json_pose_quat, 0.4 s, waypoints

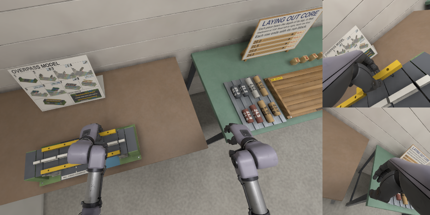R 348 -330 208, 1 0 -100, 100 0 1, 30, tips 15 24 124, 22 69 125, 5 70 125, -11 40 66, -27 38 59. L 365 315 168, 2 0 -100, -97 -25 -2, 13, tips 15 -32 124, 22 -60 125, 5 -60 125, -12 -43 55, -28 -40 51. Base. Head 0 69. Camera 216 0 935, 36 0 -93, 0 -100 0
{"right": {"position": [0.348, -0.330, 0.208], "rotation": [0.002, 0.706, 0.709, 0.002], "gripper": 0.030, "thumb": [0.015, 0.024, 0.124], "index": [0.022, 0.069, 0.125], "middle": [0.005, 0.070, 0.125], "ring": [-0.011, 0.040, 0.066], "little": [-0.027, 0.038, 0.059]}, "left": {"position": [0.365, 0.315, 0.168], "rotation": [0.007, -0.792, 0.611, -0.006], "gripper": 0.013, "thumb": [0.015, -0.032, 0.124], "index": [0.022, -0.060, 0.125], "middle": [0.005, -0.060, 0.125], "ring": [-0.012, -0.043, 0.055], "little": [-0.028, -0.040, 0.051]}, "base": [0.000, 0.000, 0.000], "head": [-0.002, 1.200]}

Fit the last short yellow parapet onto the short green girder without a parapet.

{"right": {"position": [0.349, -0.330, 0.208], "index": [0.023, 0.069, 0.125], "ring": [-0.012, 0.040, 0.065]}, "left": {"position": [0.366, 0.317, 0.161], "rotation": [0.003, -0.789, 0.614, -0.009], "gripper": 0.000, "thumb": [0.017, -0.050, 0.117], "index": [0.021, -0.049, 0.121], "middle": [0.005, -0.051, 0.121]}, "base": [0.000, 0.001, 0.000], "head": [-0.004, 1.200]}
